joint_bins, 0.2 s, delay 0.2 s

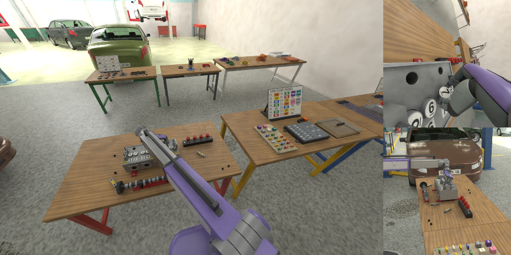R joints -26 83 272 -40 -103 74, 711 191 135, -40 -23 -89, 51 -86 0, 7, tips 15 27 122, 15 66 123, 7 33 79, -8 29 71, -16 31 62. Torso joints 697. Base. Camera 38 152 905, 72 -18 -67, -25 -97 0

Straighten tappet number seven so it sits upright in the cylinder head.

129 131 112 131 143 129 0 128 128 128 128 128 128 128 128 126 128 128 126 128 128 127 128 128 128 128
